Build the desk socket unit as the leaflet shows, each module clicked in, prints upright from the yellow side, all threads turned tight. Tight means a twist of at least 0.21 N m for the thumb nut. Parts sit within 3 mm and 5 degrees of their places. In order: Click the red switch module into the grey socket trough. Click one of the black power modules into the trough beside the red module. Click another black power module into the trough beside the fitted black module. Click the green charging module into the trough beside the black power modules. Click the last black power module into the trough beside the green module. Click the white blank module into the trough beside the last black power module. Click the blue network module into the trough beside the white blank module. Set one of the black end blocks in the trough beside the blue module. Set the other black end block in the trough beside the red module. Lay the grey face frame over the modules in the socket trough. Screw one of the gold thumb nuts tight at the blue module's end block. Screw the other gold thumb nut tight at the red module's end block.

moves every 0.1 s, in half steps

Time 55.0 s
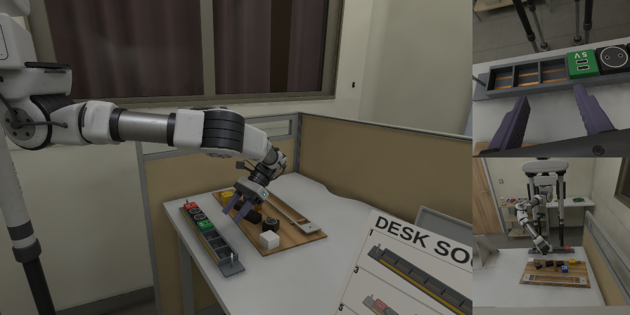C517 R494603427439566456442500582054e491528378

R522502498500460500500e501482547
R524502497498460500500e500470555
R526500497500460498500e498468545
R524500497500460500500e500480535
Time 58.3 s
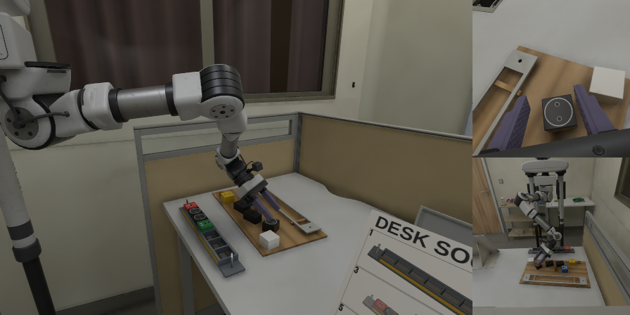C517 R529603432565565461448500415054e491508385

R496524499
R496530499500504500500
R496528499500504500500e502528502
R496522501e502530491
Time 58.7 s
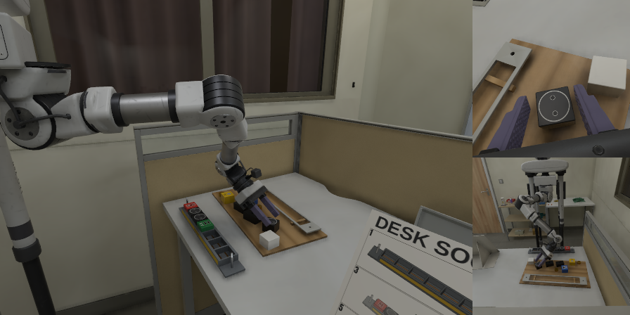C517 R528609432563566459446500416054e491513386

R500514500e502530489
hold
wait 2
R500500500500500500479
hold
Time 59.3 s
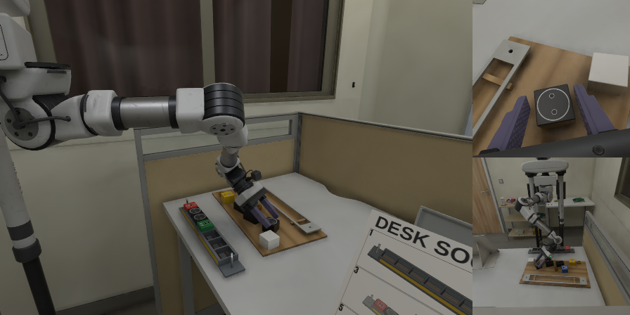C517 R528610432563565459446500416054e491517385

hold
hold
hold
hold
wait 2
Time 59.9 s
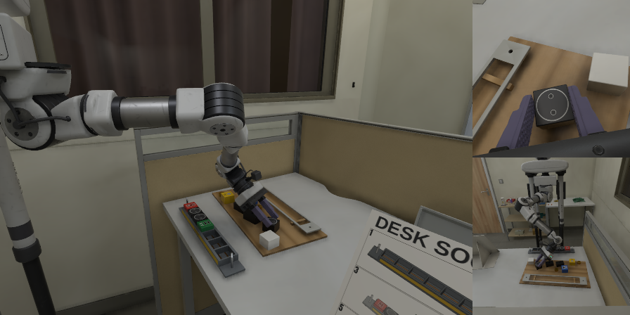C517 R528610432563565459446500416041e491517385

R500490500
R498476498500502500500
R487456496500504500500
R474444491500508500500
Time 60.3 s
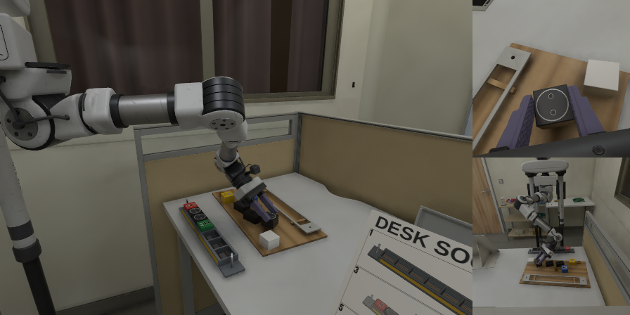C517 R526604432563566458444500417041e491514383

R448452483500516500500
R424470476500524500500e499490496
R405488471500530500500e500502502
R398496468498532500500e501510508
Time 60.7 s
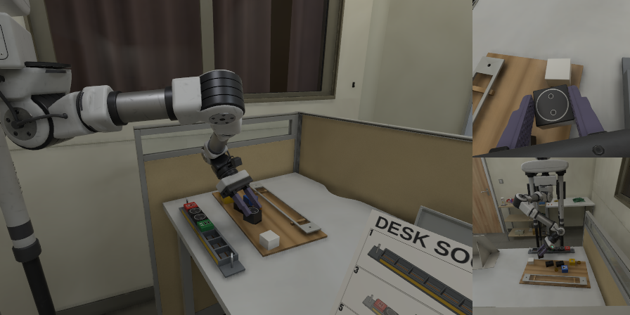C517 R510598426555566448431501428041e491511381

R394500467498534500500e499494525
R394500467498534500500e495470540
R399500470500532500500e496480533
R409500472500528500500e497490525
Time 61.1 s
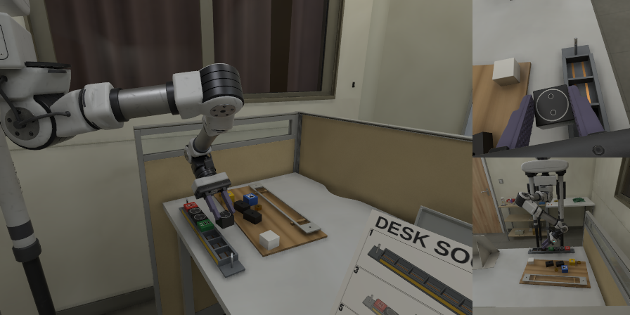C517 R489598420542566437416501445041e490508387

R433506478498522502500e497490525
R457508488498514502500e496494523
R479512496
R491514498500502500500
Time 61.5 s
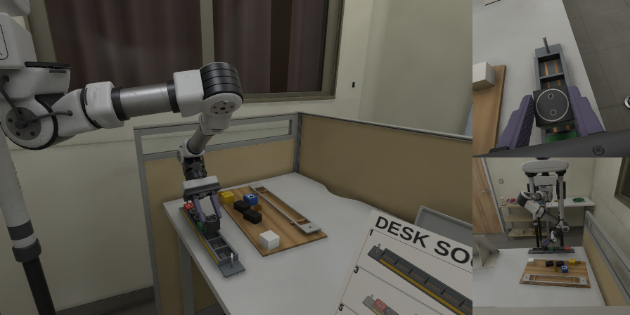C517 R481600418536566434412500452041e490507391

R500508500
hold
hold
hold
R498506502
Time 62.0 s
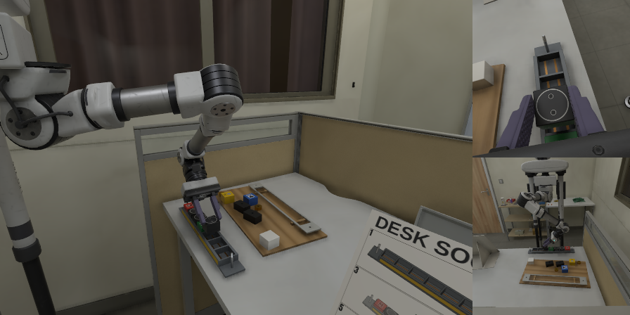C517 R481601418536566434412500452041e490508391

R498512502500502500500
R498516502
R500520502
R500522500
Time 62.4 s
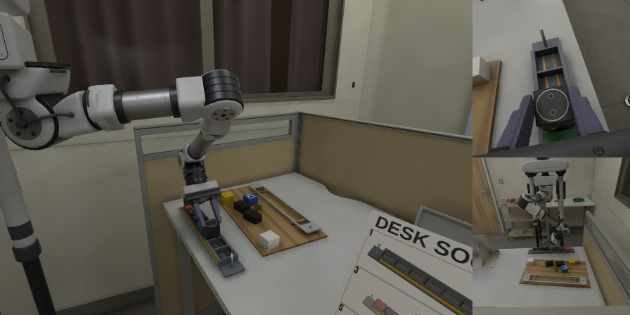C517 R481605418536566433412500453041e490511392

R500524500
R500526500
R500530500
R500532500
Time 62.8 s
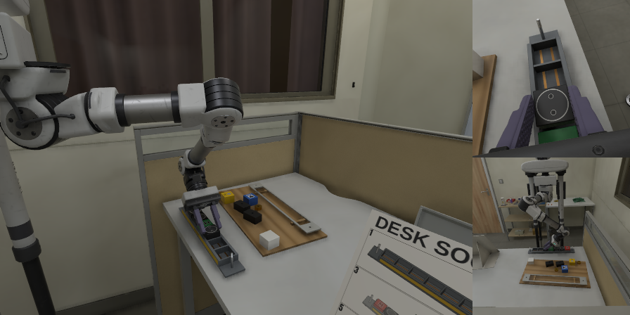C517 R480609418536565433412500453041e490515394

R500528500
R500524498
hold
hold
R500508500
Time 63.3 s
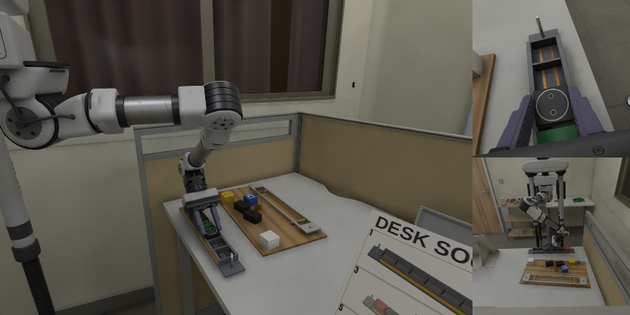C517 R480610418536564432412501453041e490517395

R500498500
R500496500
hold
hold
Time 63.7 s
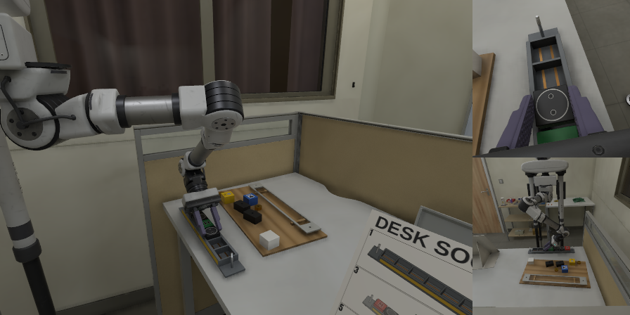C517 R481610418536566433412500453041e490516393

R500502500500500500513e499492506
R500506500e499500506
R500508500e500502502
hold
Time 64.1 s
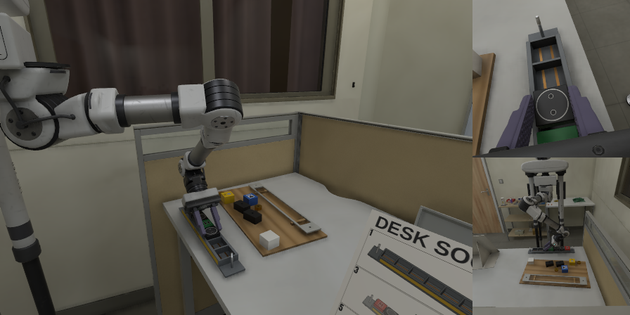C517 R480611418536565433412500453046e490516394

hold
hold
hold
hold
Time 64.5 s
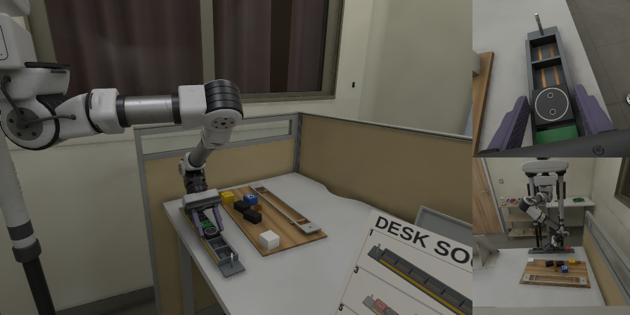C517 R481611418536566433412500453054e490516394

R500490500
R502478500
R510464498
R524460497500498500500
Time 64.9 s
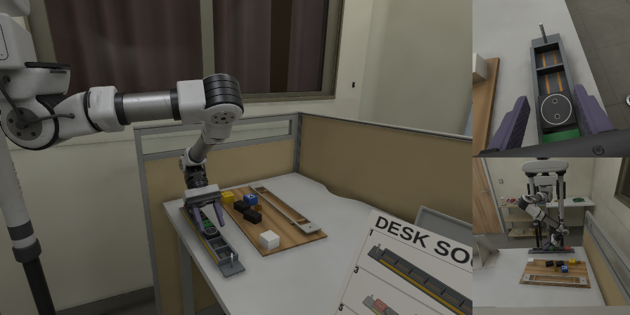C517 R481607418536566433412500453054e490513393

R549470493
R569488489500496500500
R585498488500496500500e499482476
R593500486500496500500e499482476
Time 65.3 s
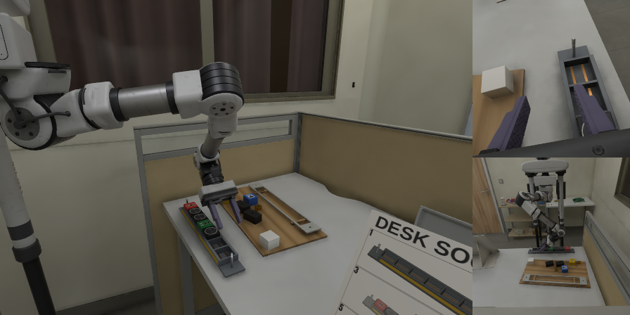C517 R497603416537566434413500451054e490507387

R595500486500496500500e499486476
R593500486500494500500e500494478
R589500487e499494484
R581500487502496498500
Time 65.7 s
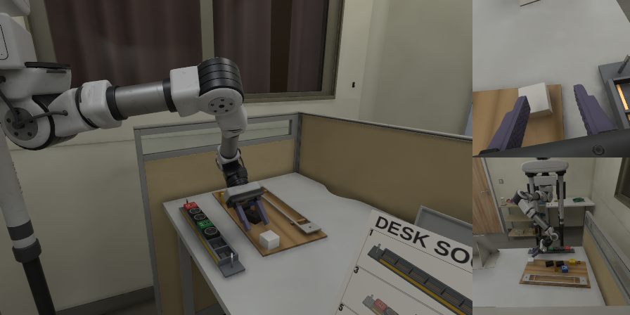C517 R517603413539566435414500449054e490506383

R557500491
R536500495500496500500
R516500499
hold
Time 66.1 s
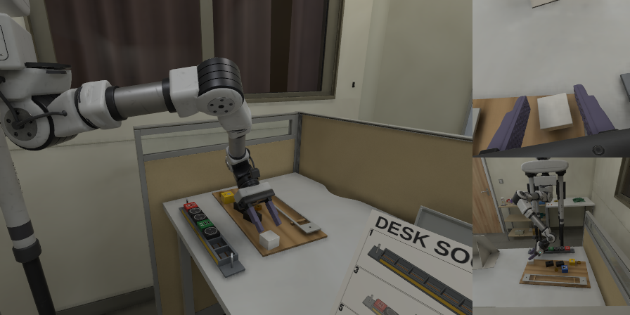C517 R523603412540566436415500447054e490506381

R500500500
hold
R500502500
R500512502
R502524502e504528499
R502532502e506546489
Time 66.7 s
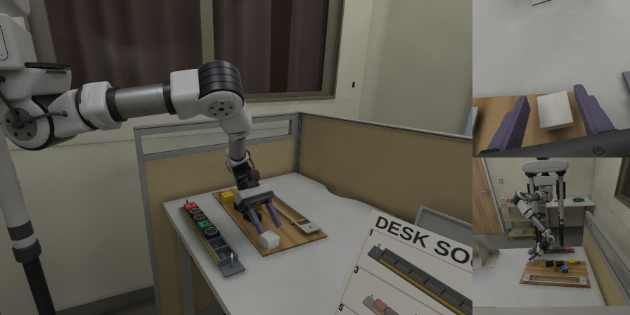C517 R523605412540566436415500447054e491508382

R502532502
R502524500
R500514500
hold
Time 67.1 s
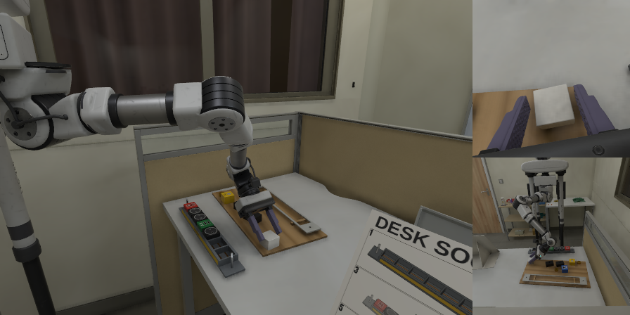C517 R524610412540566436415500447054e491514381

hold
R500500500500500500479
hold
R500502500
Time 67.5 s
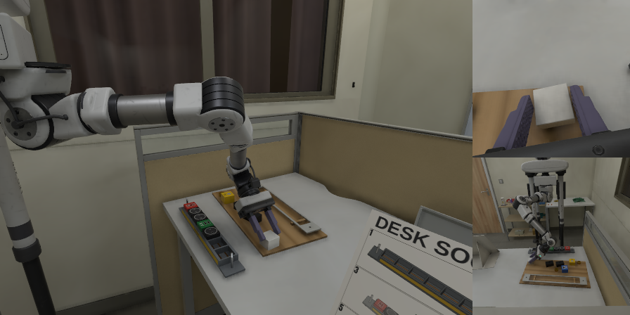C517 R524611412540566436415500447045e491514381

hold
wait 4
R500490500
R498476500
R487454498
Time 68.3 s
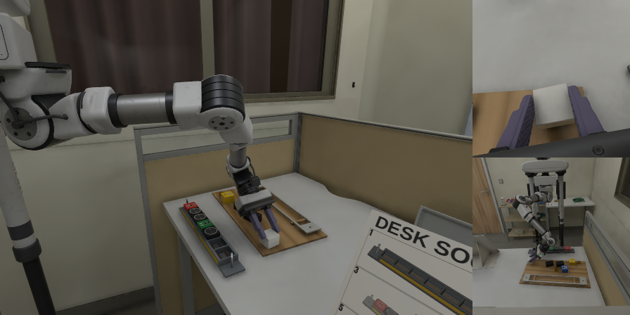C517 R524608412540566436415500447041e491513380

R471444495500502500500
R444452494500504500500e495462485
R421470491e495472495
R402486490498506500500e498490500
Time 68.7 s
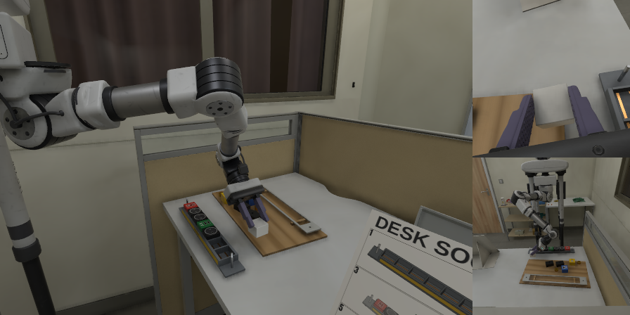C517 R513599411540566436415501448041e490505377

R392496490500508500500e500504502
R396500489500506500500e502508502
R406502489500506500500e502512510
R429504493
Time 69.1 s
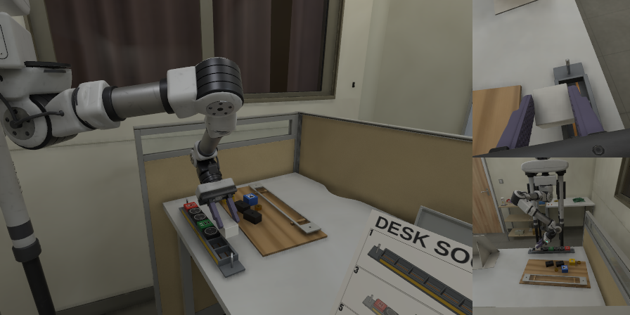C517 R492599409537566434413501451041e490506378

R455506496
R479510498498502502500
R494512499
hold
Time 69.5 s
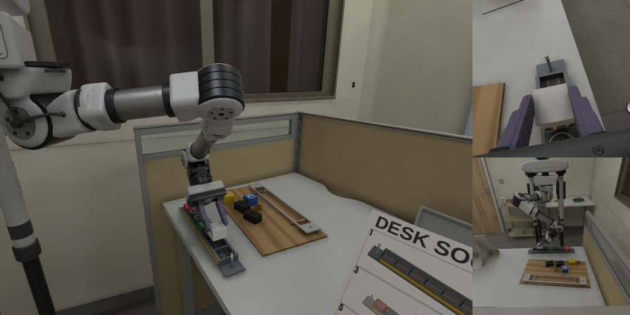C517 R486600408536565433412500453041e491509379

hold
hold
R500506500
R502514498500498500500
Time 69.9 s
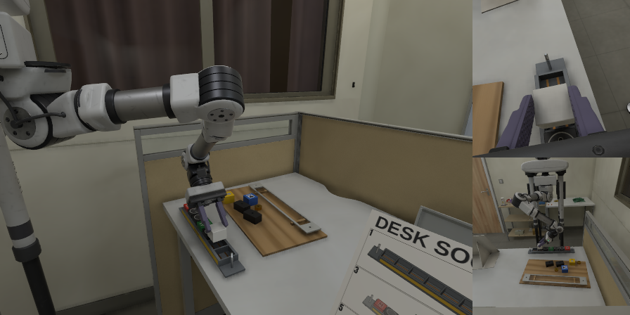C517 R486601408536565434412500453041e491509379

R502518498
R500520500
R498522502
R498526500
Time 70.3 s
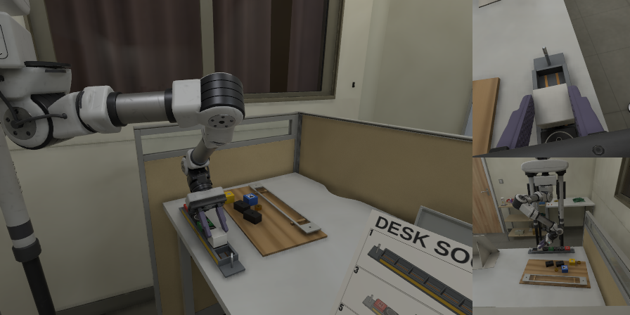C517 R486606408536565434412500452041e491512380

R500528500
R500528498
R500530498
R498526498
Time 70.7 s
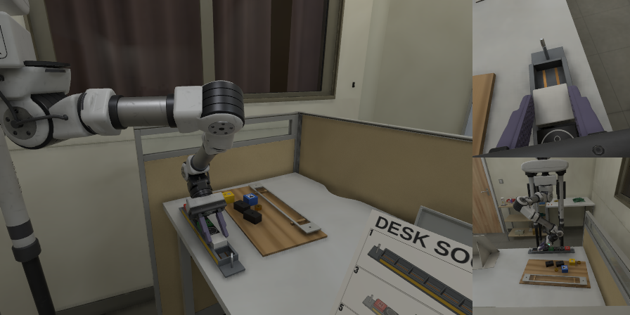C517 R486610408537565433412501452041e491516381

R500524498
hold
hold
R500506498
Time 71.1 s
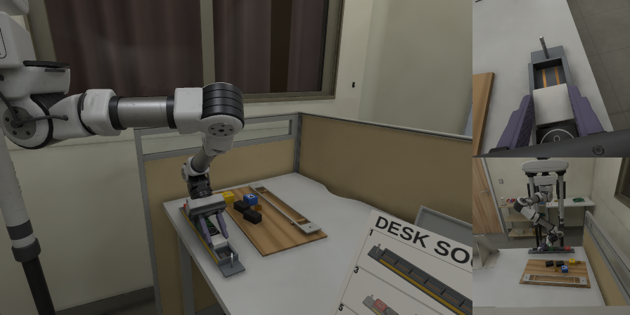C517 R486611408537564433412501452041e491517382

R500498498
R498496498
hold
hold
R498502500500500500513
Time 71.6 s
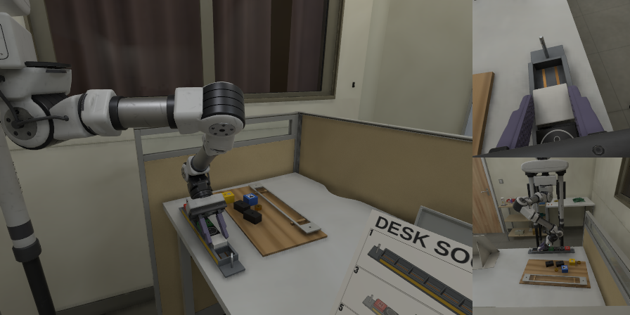C517 R486611408537565434412501452041e491517381

R498506500e500502508
R498508500e500502508
hold
hold
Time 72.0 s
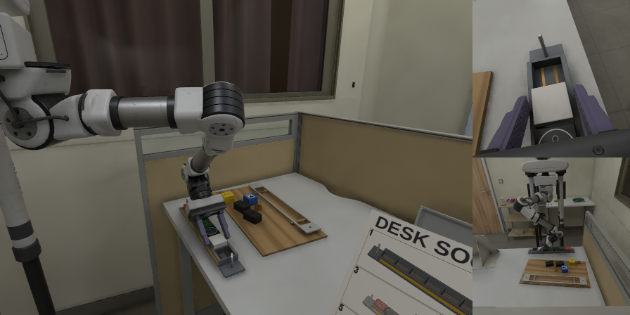C517 R486611408537565434412501452054e491517382

hold
hold
R502492500
R502478500
R503464506502496502500
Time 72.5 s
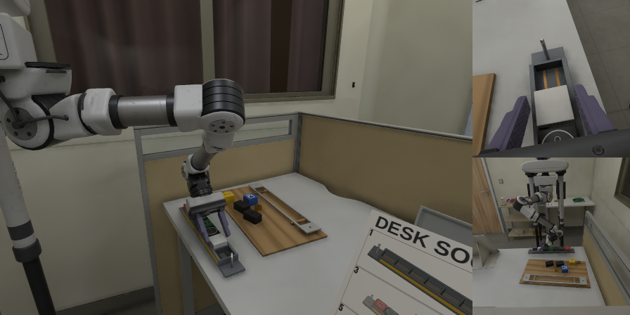C517 R486609408537565434412501452054e491515381

R507460515503490504500
R514472532503482507500
R519488545506474509500
R523498555508466509500
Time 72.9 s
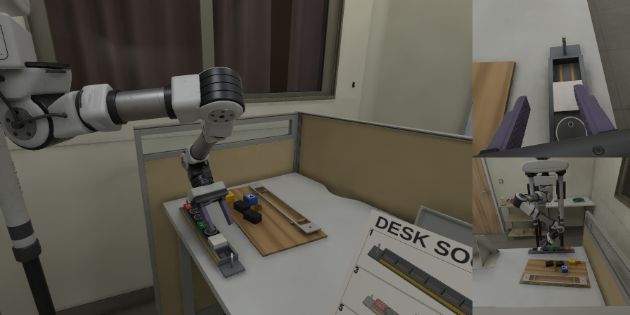C517 R489604415543570443421498439054e491510381

R525502556508464509500e498480513
R526502560508462509500e498480513
R526502562508460509500e498484509
R526502562507460507500e498486509
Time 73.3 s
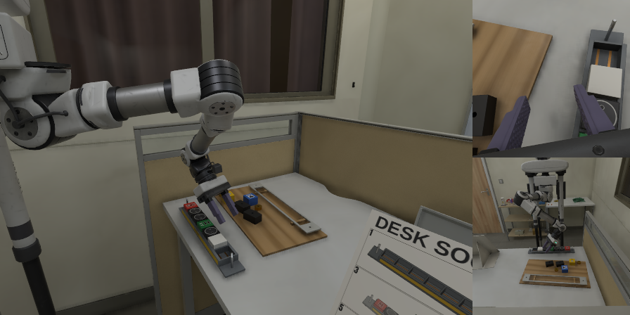C517 R494604428552575460441497419054e490506384

R526502560507460505500e498486509
R524500561507460503500
R524500561504460501500
R524500561504460501500
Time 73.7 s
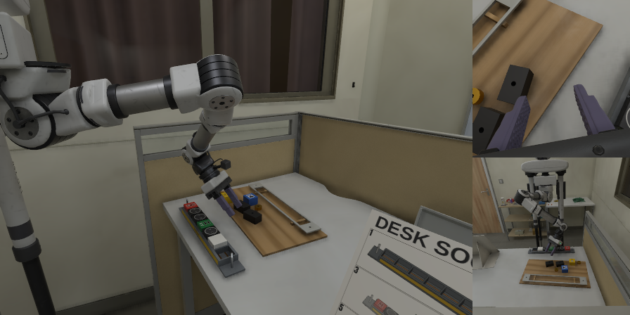C517 R500604441559578479467499406054e490504386

R524502561504460499500
R524500561506460499500
R524500561504460497500
R524500561503462495500
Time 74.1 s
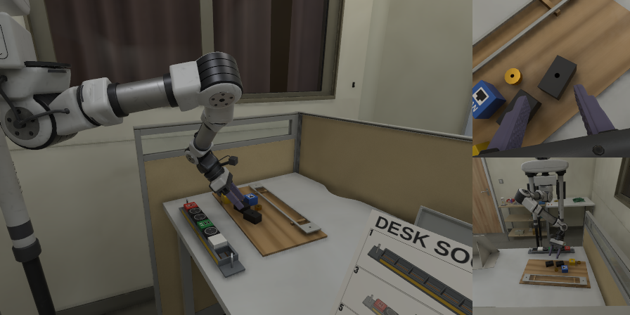C517 R505604454564577498496501400054e489503387

R522500561503460493500e501510504
R522498561505460493500e503520493
R524498561504462491500e503518495
R524498561504462489500
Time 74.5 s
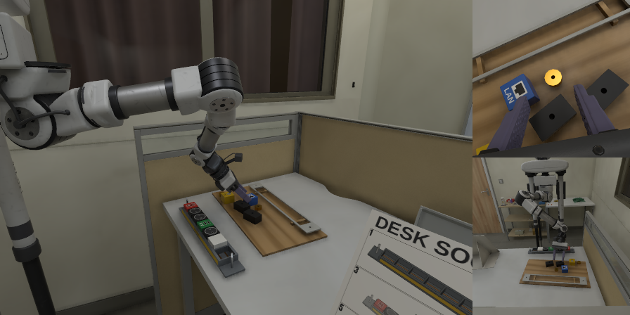C517 R510604467566573518524503403054e490505387

R522500561502462489500
R519498557502464487500
R516498550502468487500
R511498537502476491500
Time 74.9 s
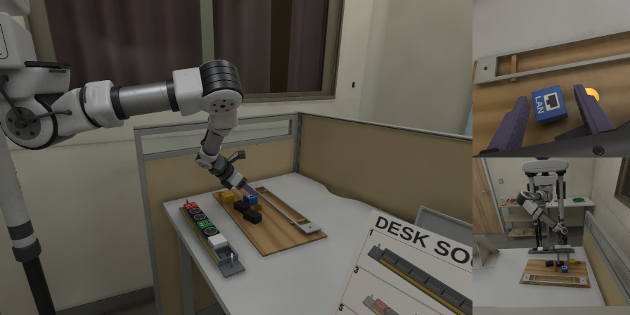C517 R513603478565567535547500412054e490506390

R508498523503486495500
R504500509502494498500
hold
R500500500
hold
R500500500
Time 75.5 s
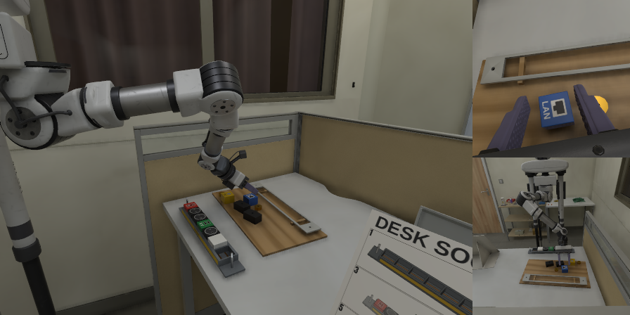C517 R514603480565566538551500414054e490507390

R500510502
R502522502
R502530502
R500528502e504532497
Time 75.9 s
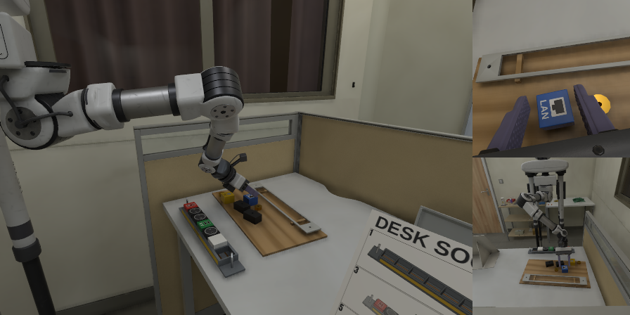C517 R515607481565566538550500414054e490510391

R498522502e504536489
R500512500500500498500e504532487
R502504500
hold
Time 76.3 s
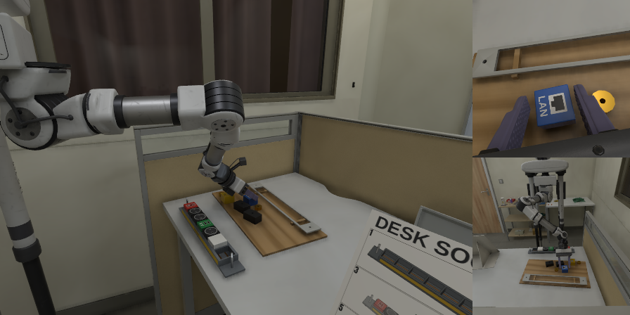C517 R515610481565565538550500414054e491516389

R500502500
R500500500500500500479
R500500500
hold
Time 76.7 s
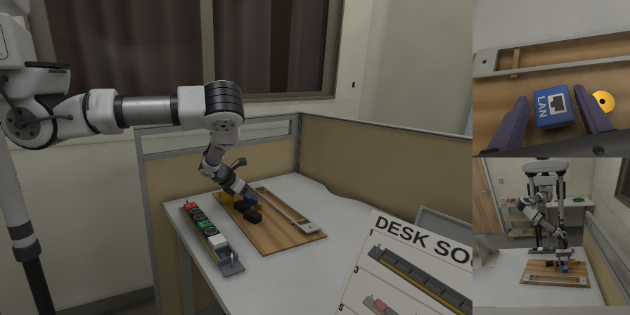C517 R515610481565565538550500414054e491516389

hold
hold
hold
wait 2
R500490500
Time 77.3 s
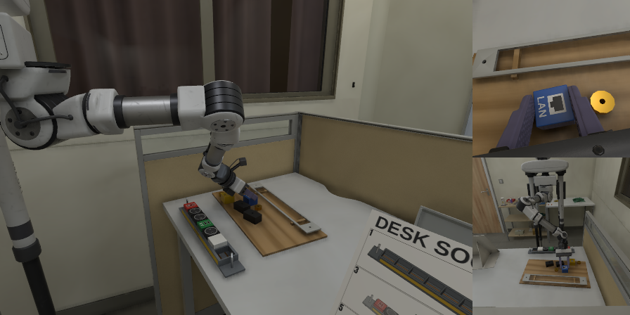C517 R515610481565565538550500414041e491516389

R500476498500498500500
R499456492500496500490
R495444485500490500500
R490452469500482502500
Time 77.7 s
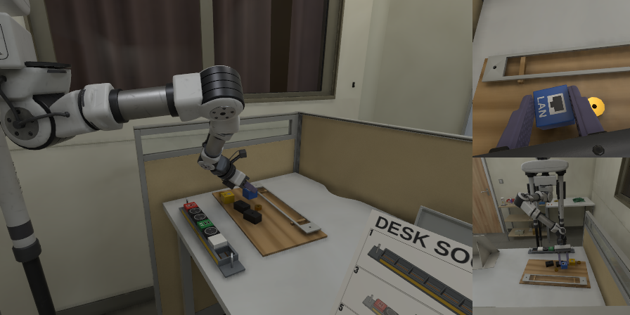C517 R514601479563565541555500416041e491509385

R487470454500472502500
R485488444502466500500
R483496440502464500500
R478500437500464500500
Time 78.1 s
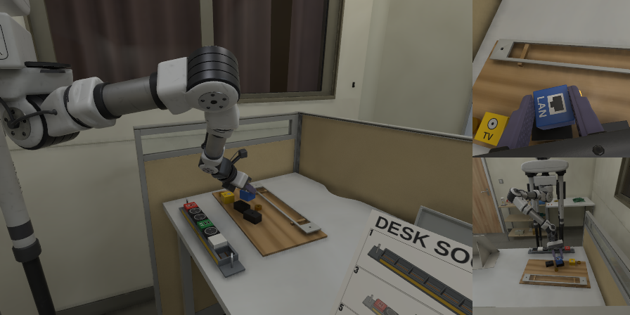C517 R511598468553565554571500430041e489502368

R478500437500464500500
R479500435500462502500
R479500435502462502500
R479498435502462500500
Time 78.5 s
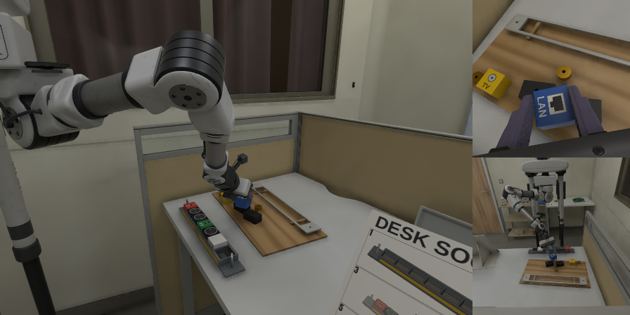C517 R506598453535565567589500454041e483499349

R479498435500462500500
R479500435500464500500
R479500435500464502500
R479500435500462502500
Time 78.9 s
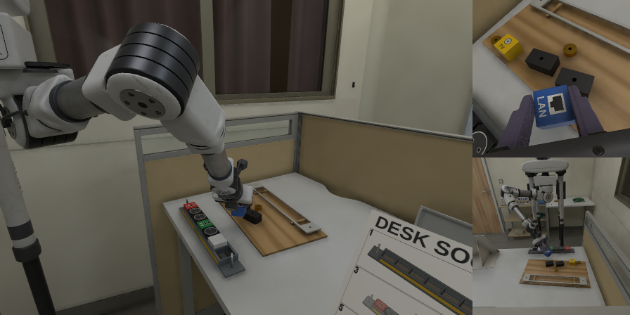C517 R502598439515566574598500480041e474500332

R479498435500462500500
R479500433502464500500
R479500433502464500500
R479500431500462502500
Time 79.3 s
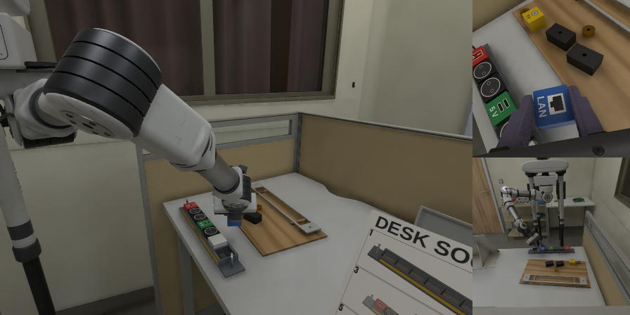C517 R498598426498565576600500503041e465503320

R479500433500462502500
R479500431500462500500
R479500431500462500500
R479498435500466502500
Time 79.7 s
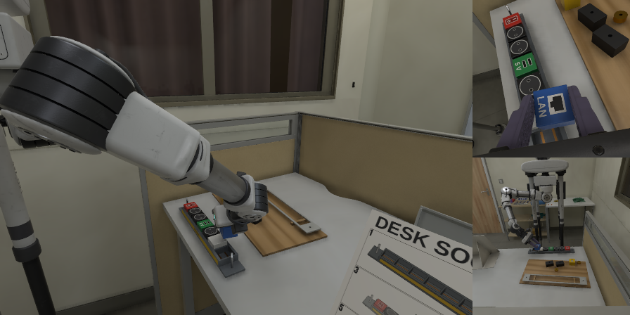C517 R493598409475566571594500533041e460506314

R483500442500470502500e493502493
R488504458500476500500
R493510475500484500500
R496514489
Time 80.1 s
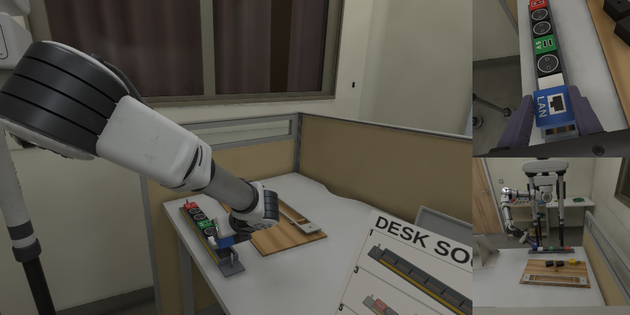C517 R490600402464565567588500547041e458507313

R499514496
R500510500
hold
hold
hold
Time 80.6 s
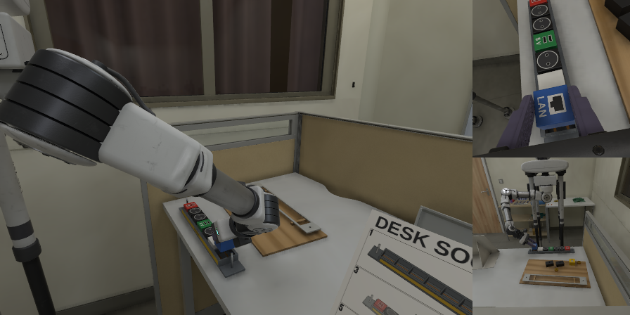C517 R490601401464565567588500547041e459508313

R500504498
R498510498
R498516498
R500520500
